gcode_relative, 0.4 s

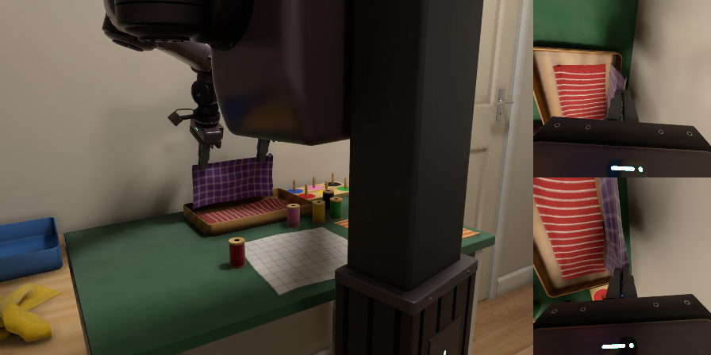R 552 -312 932, 33 -6 -94, 92 -19 33, 2. L 589 -136 932, 33 -7 -94, 92 -19 33, 2. Base. Camera -370 459 1164, 74 -63 -24, -66 -76 -2

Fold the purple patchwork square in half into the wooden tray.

T1 G91 G1 X1.2 Y-11.3 Z-8.8 A0.0 B0.0 C0.0 S0.4
T2 G91 G1 X2.0 Y-11.5 Z-8.8 A0.0 B0.0 C0.0 S0.0
